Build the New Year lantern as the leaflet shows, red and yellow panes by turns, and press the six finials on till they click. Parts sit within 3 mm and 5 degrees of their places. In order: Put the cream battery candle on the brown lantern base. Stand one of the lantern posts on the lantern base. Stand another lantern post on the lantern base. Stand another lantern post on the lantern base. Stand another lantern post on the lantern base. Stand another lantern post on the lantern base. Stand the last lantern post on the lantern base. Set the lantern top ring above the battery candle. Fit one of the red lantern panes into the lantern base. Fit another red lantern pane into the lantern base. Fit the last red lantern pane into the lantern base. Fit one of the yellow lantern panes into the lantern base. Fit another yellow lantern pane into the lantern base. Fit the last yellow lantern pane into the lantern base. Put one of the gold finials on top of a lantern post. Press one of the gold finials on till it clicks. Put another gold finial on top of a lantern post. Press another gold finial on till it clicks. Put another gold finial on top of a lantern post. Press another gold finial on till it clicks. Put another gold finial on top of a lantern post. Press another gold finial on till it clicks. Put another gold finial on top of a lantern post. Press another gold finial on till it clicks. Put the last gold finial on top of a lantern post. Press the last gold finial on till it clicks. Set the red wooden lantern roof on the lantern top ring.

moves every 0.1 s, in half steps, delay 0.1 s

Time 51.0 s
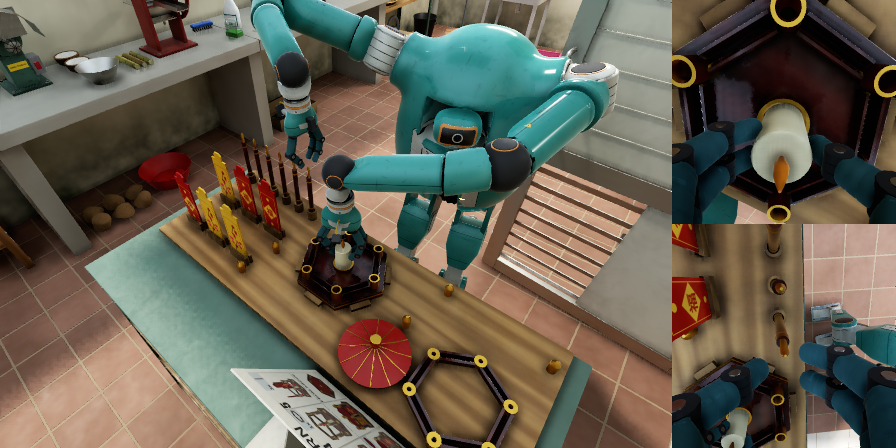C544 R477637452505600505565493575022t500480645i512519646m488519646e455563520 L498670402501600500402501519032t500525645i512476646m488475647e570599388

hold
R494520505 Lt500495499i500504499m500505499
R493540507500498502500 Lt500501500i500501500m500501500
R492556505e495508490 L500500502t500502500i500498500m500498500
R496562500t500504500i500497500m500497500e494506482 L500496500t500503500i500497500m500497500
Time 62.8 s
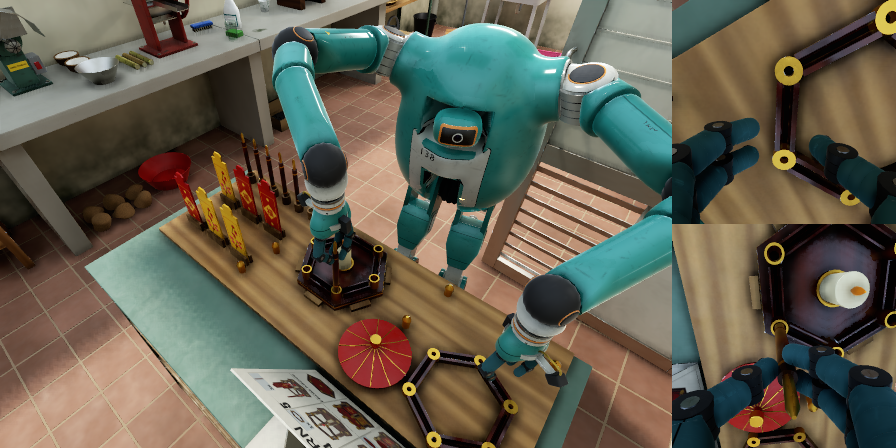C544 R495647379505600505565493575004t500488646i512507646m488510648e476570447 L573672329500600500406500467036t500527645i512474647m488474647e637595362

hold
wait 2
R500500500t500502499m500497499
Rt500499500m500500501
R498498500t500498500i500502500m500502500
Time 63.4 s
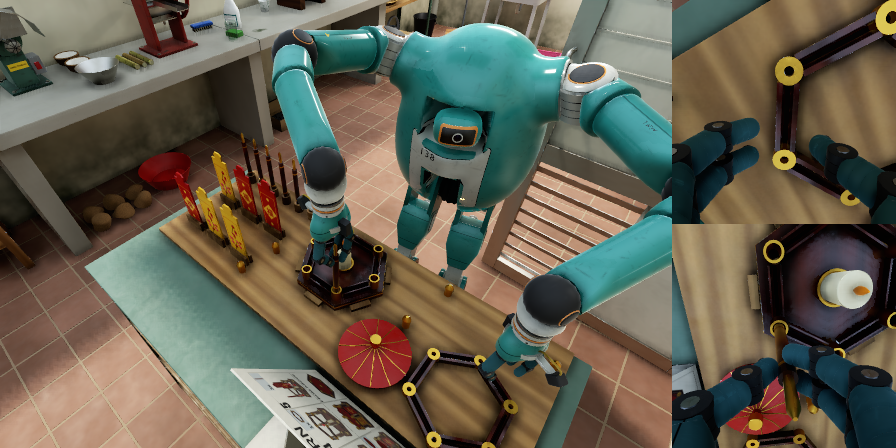C544 R495648379505600505565493575004t500487646i512507646m488511648e476571447 L573673329500600500406500467036t500527645i512474647m488474647e637596362

R498494500t500497500i500503500m500503500
R500476498t500496500i500505500m500504499
R500452500t500493500i500509500m500509499
R498424502i500510501
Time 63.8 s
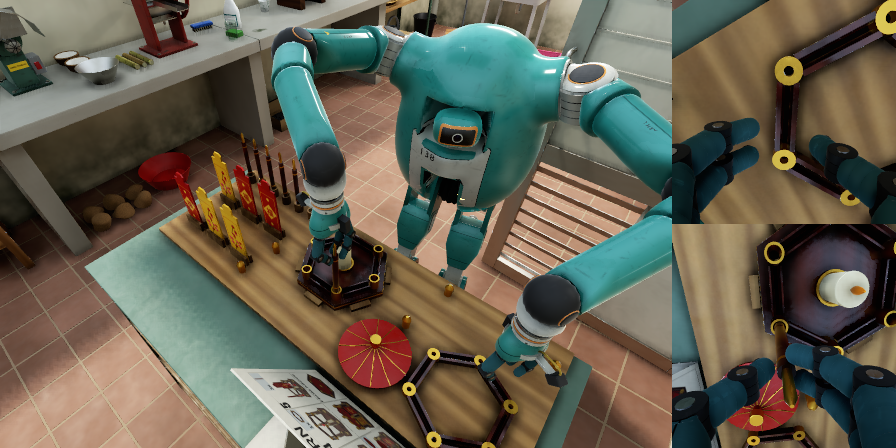C544 R495643379505600505565493575013t500483646i512512645m488515647e476568447 L573673328500600500406500467036t500527645i512474647m488474647e637595362

R497412512t500499500i500505501m500503500
R484436548t500499500i500504501m500501500
R470474585
R463498602502500500500m500500499
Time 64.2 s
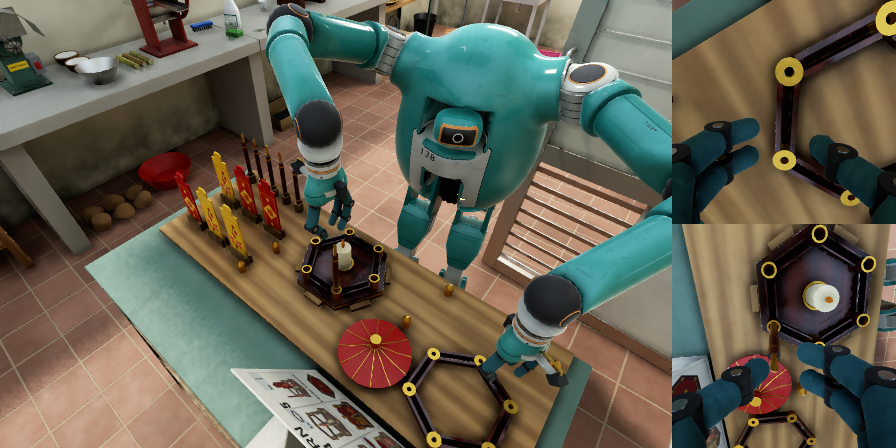C544 R492630389505600505565493575021t500480646i512518647m488519647e470560458 L573673328500600500406500467036t500527645i512474647m488474647e637596362

R463506604e450480591
R465510606e455486597
R465510606e459496598
R463508604e467496599
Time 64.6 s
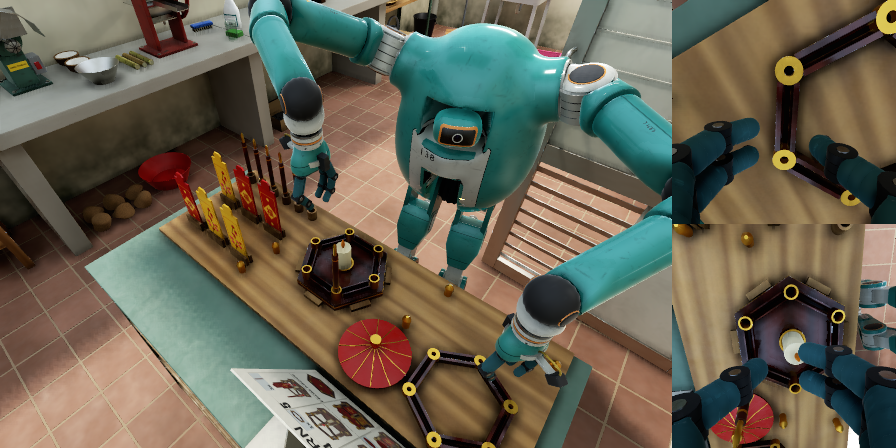C544 R485631409505600505565493575022t500479646i512519647m488519646e462557473 L573672328500600500406500467036t500527645i512474647m488474647e637596362

R463510604
R463510604
R463508604
R465510604
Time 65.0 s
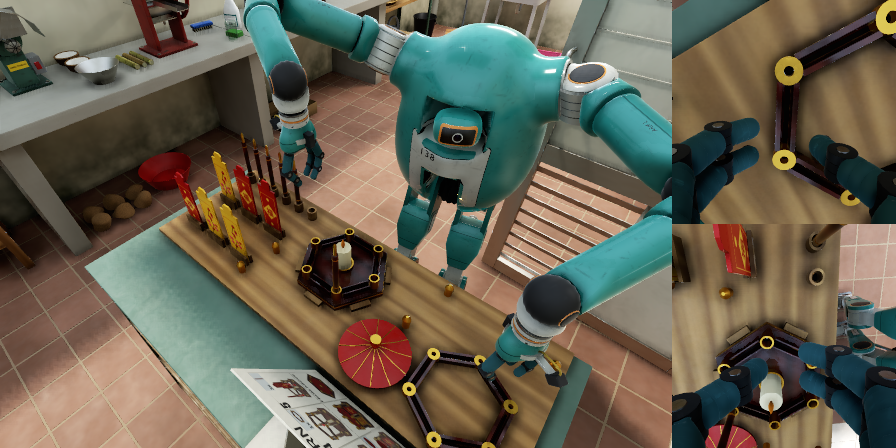C544 R475633435505600505565493575022t500479646i512519647m488519646e455559503 L573673328500600500406500467036t500527645i512474647m488474647e637595362

R465510604
R465510602
R468510591
R476514566
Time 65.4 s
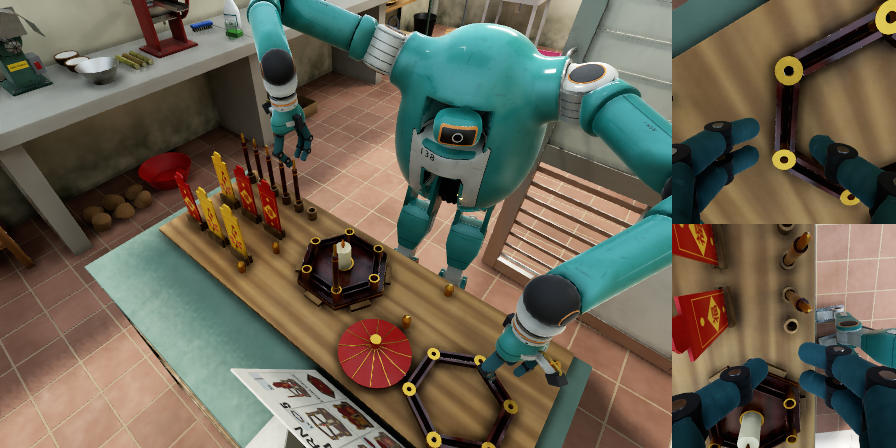C544 R469635454505600505565493575022t500479646i512519647m488519646e455563521 L573672329500600500406500467036t500527645i512474647m488474647e637595362

R488516539
R493510517
hold
hold
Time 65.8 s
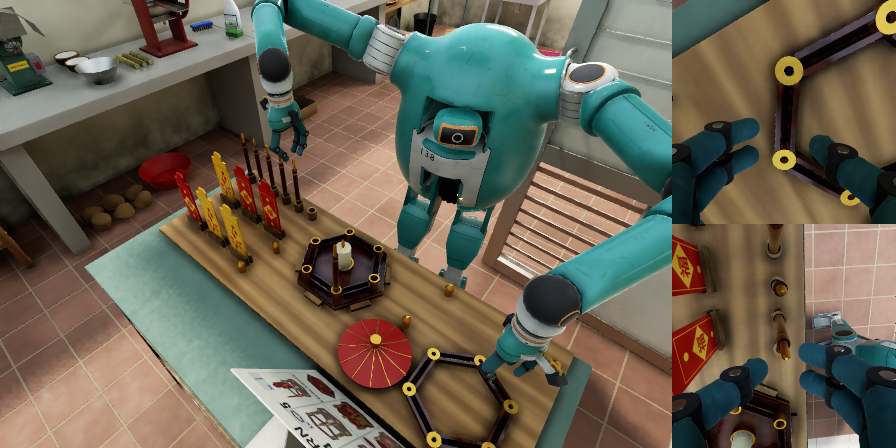C544 R466638461505600505565493575022t500479646i512519647m488519646e457566532 L573673328500600500406500467036t500527645i512474647m488474647e637595362

hold
R500520500
R500542500
R500560500
R500564498t500505499i500496500m500496500
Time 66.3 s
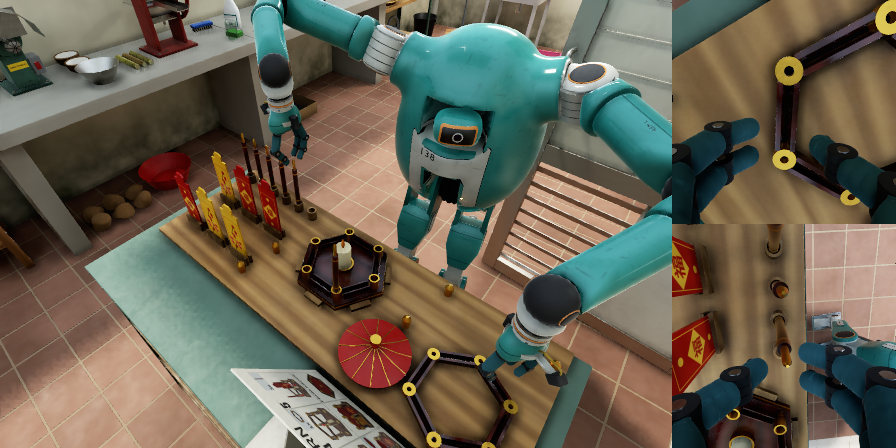C544 R466644461505600505565493575022t500479646i512519647m488519646e456567530 L573673329500600500406500467036t500527645i512474647m488474647e637595362

R500556500t500506499i500495500
R500538500t500506500i500495500m500496500
R500520500t500505500i500495500m500496500
Rt500504500i500495500m500496500
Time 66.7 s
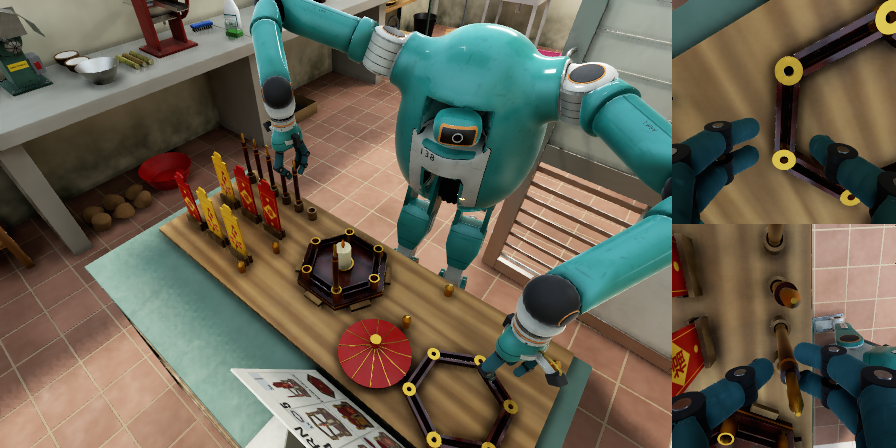C544 R466654461505600505565493575013t500484645i512515647m488516646e455568527 L573673329500600500406500467036t500527645i512474647m488474647e637595362

Rt500505500i500495500m500496500
Rt500505500i500495500m500495500
Rt500499500i500495500m500495500
Rt500499500i500494500m500501500
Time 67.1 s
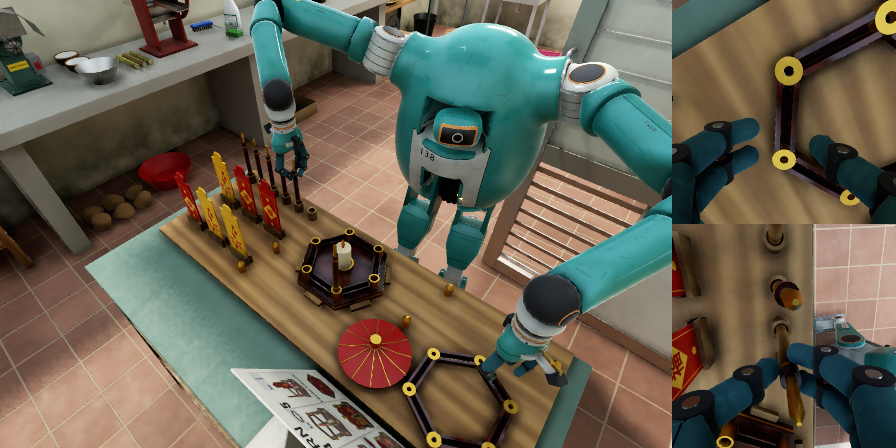C544 R466655461505600505565493575005t500489646i512510647m488512647e455568527 L573672328500600500406500467036t500527645i512474647m488474647e637595362

Rt500504499i500498499m500498499
R500496500t500506498
R500478500m500497499
R500454500
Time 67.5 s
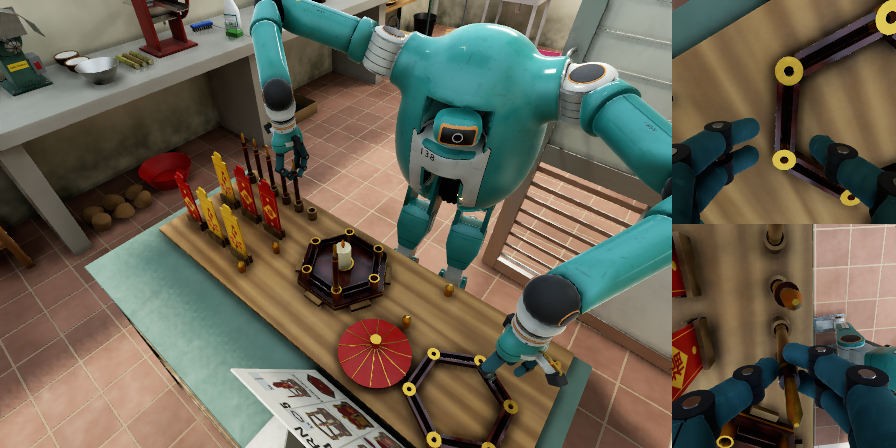C544 R466654461505600505565493575004t500489646i512508647m488512647e455568527 L573673328500600500406500467036t500527645i512474647m488474647e637595362

R502426498
R505410489
R523420464e502472474
R544444434
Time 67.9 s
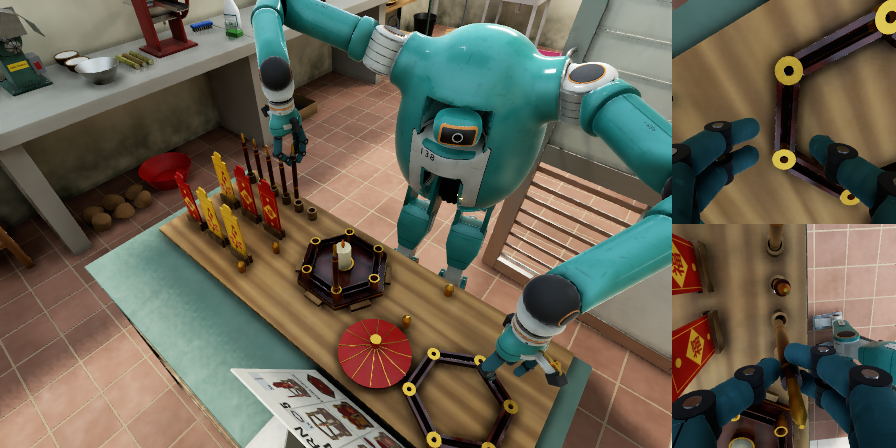C544 R467638460505600505565493575004t500489646i512509647m488512647e456565528 L573672329500600500406500467036t500527645i512474647m488474647e637595362

R555462417
R560474410
R560478410
R560478412e513468396
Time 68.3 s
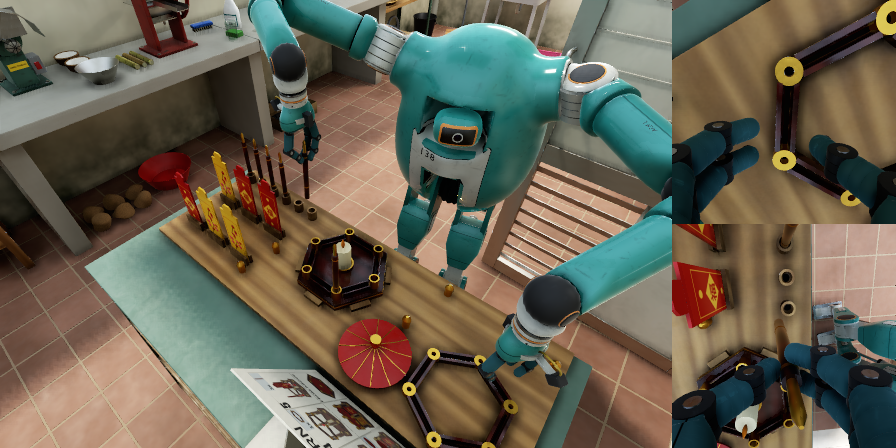C544 R477630444504600506565493575004t500489646i512509647m488512647e455559512 L573673328500600500406500467036t500527645i512474647m488474647e637595362

R560478412e521470398
R560478410e527476399
R560480410498500500500e532480405
R560478410e540482406
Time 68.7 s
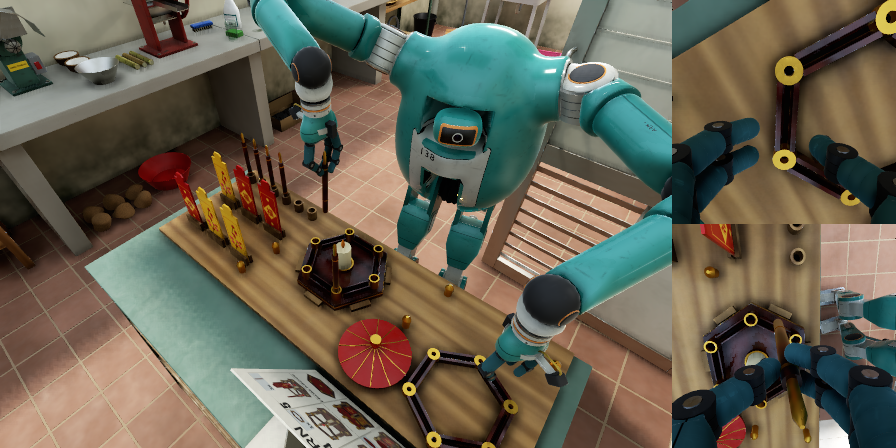C544 R491625425505600506565492575004t500489646i512509647m488512647e459553489 L573673329500600500406500467036t500527645i512474647m488474647e637595362

R560486412
R560496412
R557522417
R551546423
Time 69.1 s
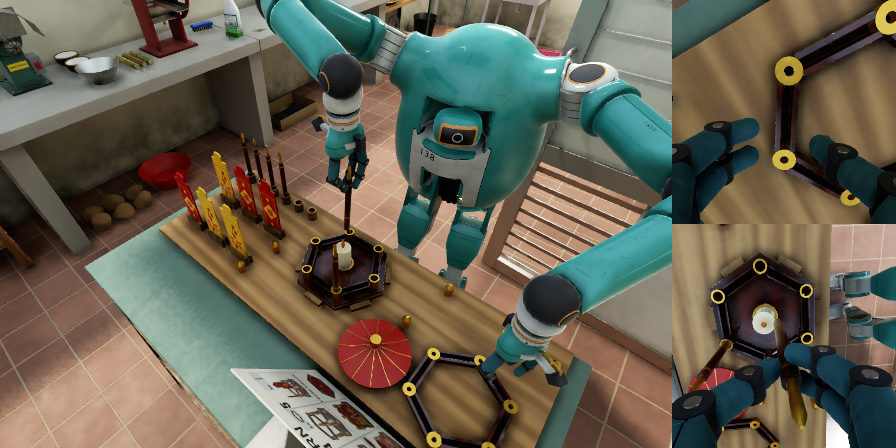C544 R506623403504600506565493575004t500489646i512509647m488512647e471552463 L573672328500600500406500467036t500527645i512474647m488474647e637595362

R546558430
R543558438
R530548455
R518534472
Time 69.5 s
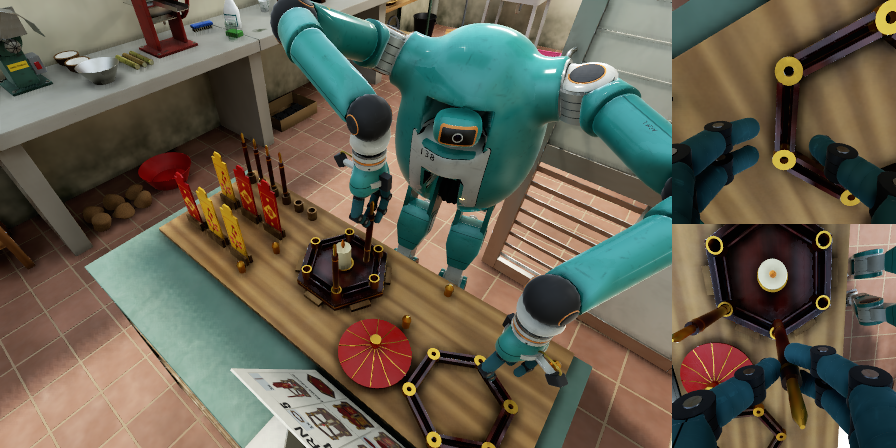C544 R515634390505600506565493575004t500489646i512509647m488512647e478558451 L573673328500600500406500467036t500527645i512474647m488474647e637595362

R507516487
R502506498
hold
hold
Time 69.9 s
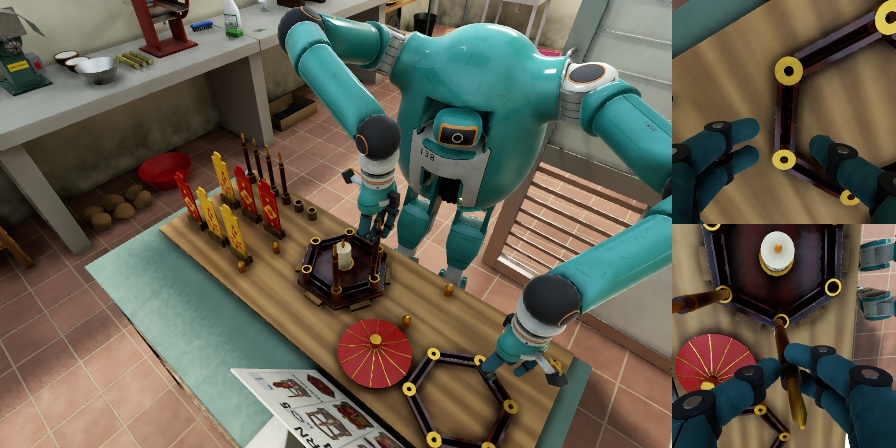C544 R517638386505600505565493575004t500489646i512509647m488512647e480561447 L573672328500600500406500467036t500527645i512474647m488474647e637595362

R504506502
R508512503
R508520503
R502526502e504504496
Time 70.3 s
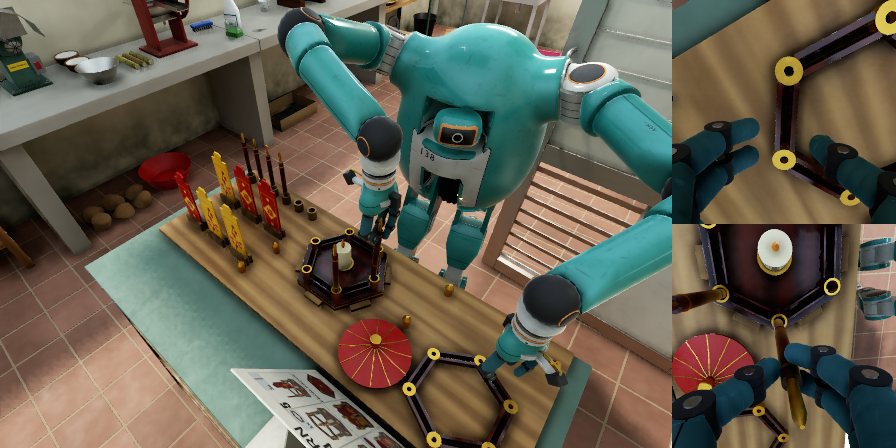C544 R518640387505600505565493575004t500489646i512509647m488512647e480562447 L573673328500600500406500467036t500527645i512474647m488474647e637595362

R498530500500500498500
R496530500500500496500
R492532501500500496500
R492526499500500496500
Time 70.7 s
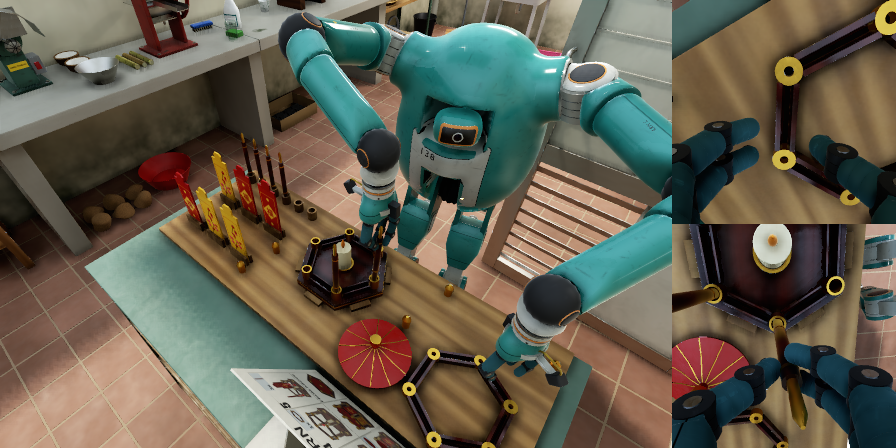C544 R518646387506600505565492575004t500489646i512509647m488512647e480564446 L573673329500600500406500467036t500527645i512474647m488474647e637595362

R496514498
hold
hold
hold
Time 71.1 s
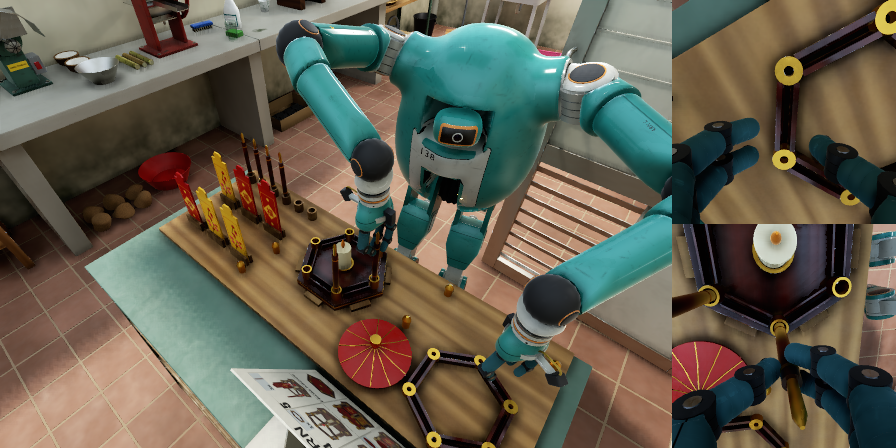C544 R517649387508600505565491575004t500490645i512509647m488512647e479566446 L573672328500600500406500467036t500527645i512474647m488474647e637595362

Rt500501500i500499500m500498500
R500498500t500499500i500500501m500499500
Rt500498500i500502500m500502500
R500496500t500497500i500503500m500503500
R500478500t500496500i500505500m500504500
R500454500t500493500i500509500m500508500
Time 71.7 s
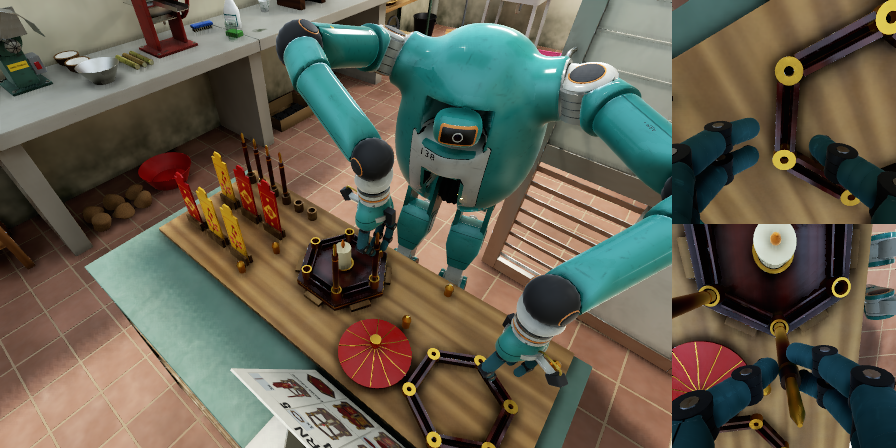C544 R517647387508600505565491575010t500486646i512511647m488515647e479565446 L573673329500600500406500467036t500527645i512474647m488474647e637595362

R500428500t500493500i500509500m500506500
R497416506t500498499i500503499m500501499
R477432532t500498500i500502500m500500499
R455462560502500500500
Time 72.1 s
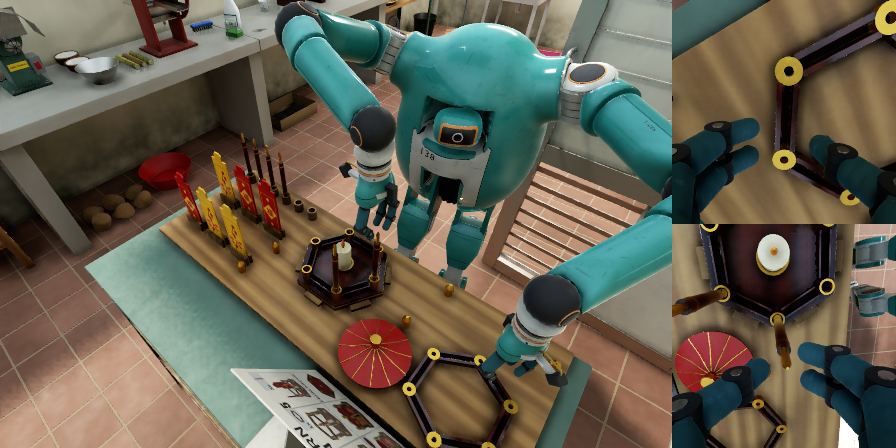C544 R515632390508600505565491575020t500481645i512518647m488519647e477558452 L573672328500600500406500467036t500527645i512474647m488474647e637595362

R441488578i500501500
R437502584
R440506586
R440506586500500502500e456492590
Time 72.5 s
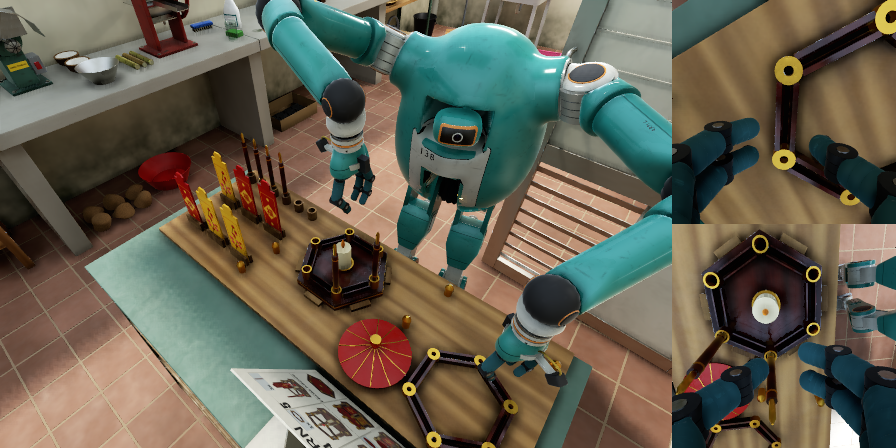C544 R503631405508600505565491575021t500480646i512519647m488519646e468556465 L573673329500600500406500467036t500527645i512474647m488474647e637595362

R438506586e462496592
R437506584e466504591
R437506584e472508593
R438506586502500502500
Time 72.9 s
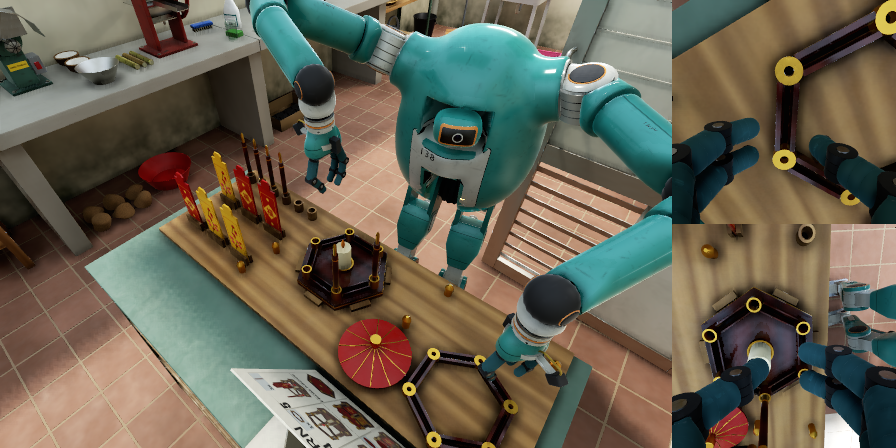C544 R490632423507600504565492575021t500480646i512519647m488519646e459555485 L573673329500600500406500467036t500527645i512474647m488474647e637595362

R440506586
R440508586
R437506584
R437506584
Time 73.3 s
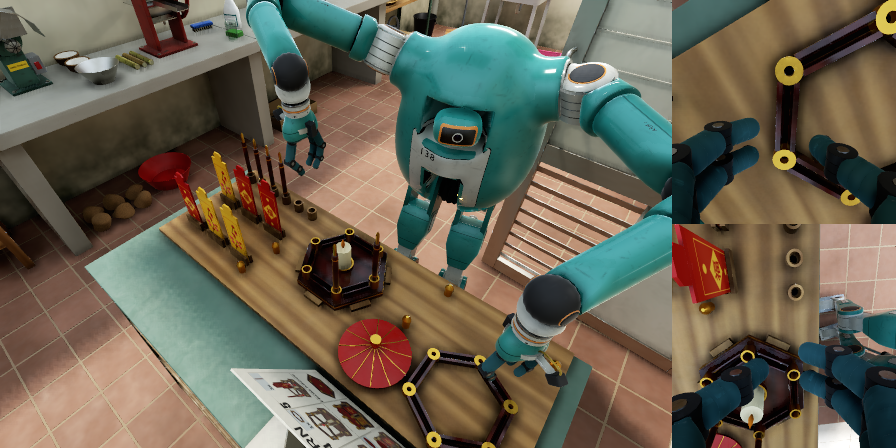C544 R474633444506600505565493575021t500480646i512519647m488519646e455561513 L573673328500600500406500467036t500527645i512474647m488474647e637595362

R439508584502500502500
R439508584
R441506580500500502500
R446508573
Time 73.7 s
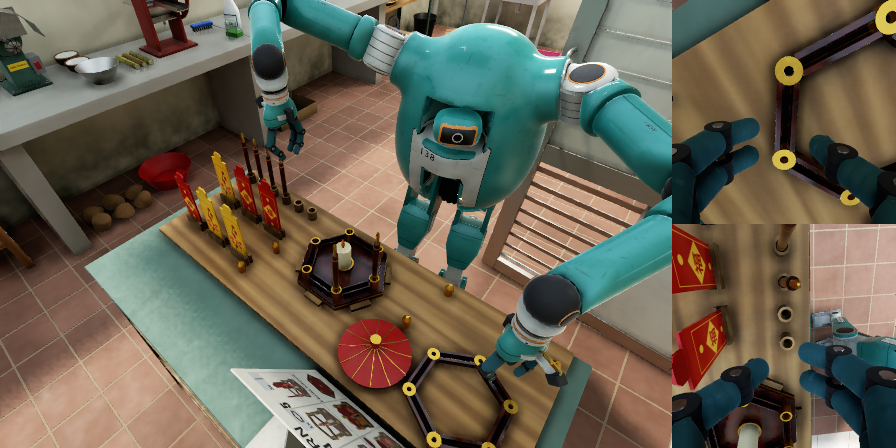C544 R461635462505600505565493575021t500480646i512519647m488519646e458567534 L573673329500600500406500467036t500527645i512474647m488474647e637595362

R463512552
R479516530
R491510513
hold
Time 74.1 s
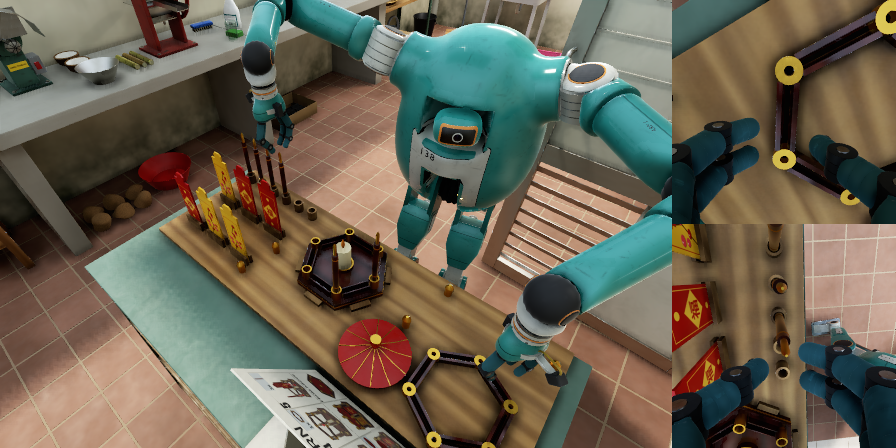C544 R456638470505600505565493575021t500480646i512519647m488519646e460569541 L573673329500600500406500467036t500527645i512474647m488474647e637595362

hold
R500520498
R500542498
R500560500
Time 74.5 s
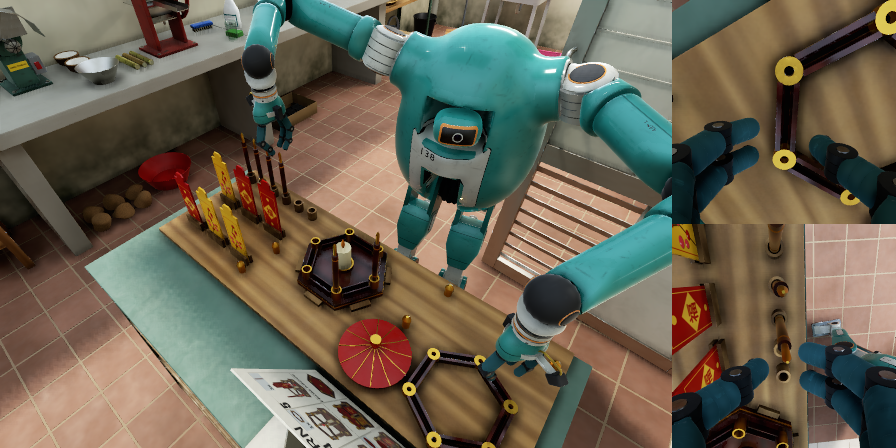C544 R456641470505600505565493575022t500480646i512519647m488519646e460569541 L573672329500600500406500467036t500527645i512474647m488474647e637595362

R500566500500498502500t500505500i500495500m500496500
R500556500
R500538500500500500500t500506500i500495500m500496500
R500518500t500506500i500494500m500495500
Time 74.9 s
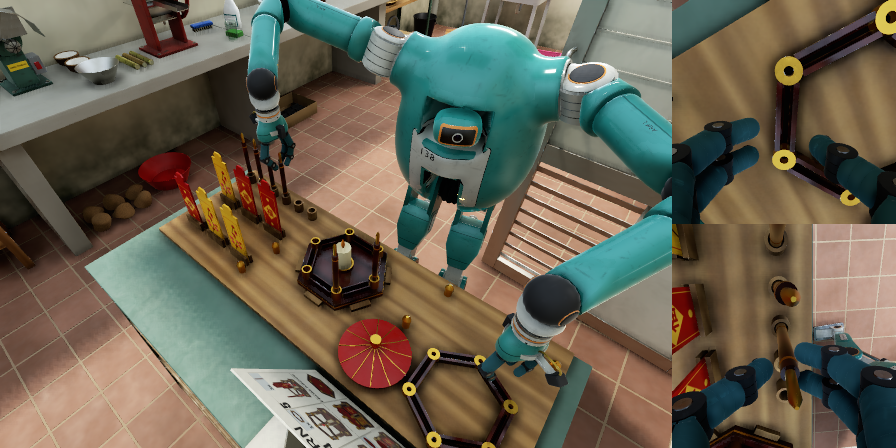C544 R455654470504600505565493576013t500485646i512515647m488516646e458570537 L573673329500600500406500467036t500527645i512474647m488474647e637595362

R500506500t500506500i500494500
Rt500506500i500494500m500495500
Rt500503500i500494500m500495500
Ri500496499m500499499
